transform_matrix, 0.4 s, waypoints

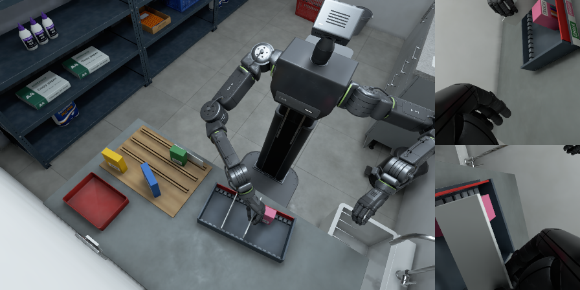R 579 70 123, 49 12 -87, -23 97 0, 0, tips 12 31 104, 18 44 105, 4 43 105, -11 42 102, -23 40 92. L 381 407 216, 33 38 -86, -78 63 -2, 65, tips 12 0 105, 18 -78 105, 3 -78 106, -10 -78 102, -23 -79 90. Base. Camera 968 83 1121, -50 -25 -83, -53 84 6
right matrix: -0.842 -0.231 0.487 0.579 -0.199 0.973 0.117 0.070 -0.501 0.001 -0.865 0.123; gripper: 0.000; thumb: 0.012 0.031 0.104; index: 0.018 0.044 0.105; middle: 0.004 0.043 0.105; ring: -0.011 0.042 0.102; little: -0.023 0.040 0.092
left matrix: -0.534 -0.778 0.332 0.381 -0.680 0.628 0.379 0.407 -0.503 -0.023 -0.864 0.216; gripper: 0.065; thumb: 0.012 0.000 0.105; index: 0.018 -0.078 0.105; middle: 0.003 -0.078 0.106; ring: -0.010 -0.078 0.102; little: -0.023 -0.079 0.090
base: 0.000 0.000 0.000

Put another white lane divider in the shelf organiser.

right matrix: -0.847 -0.268 0.459 0.573 -0.231 0.963 0.138 0.085 -0.479 0.011 -0.878 0.117; thumb: 0.011 0.043 0.099; index: 0.017 0.036 0.103; middle: 0.003 0.039 0.103; ring: -0.010 0.041 0.102; little: -0.023 0.041 0.092
left matrix: -0.534 -0.778 0.332 0.381 -0.680 0.628 0.378 0.407 -0.503 -0.023 -0.864 0.216; little: -0.023 -0.079 0.091
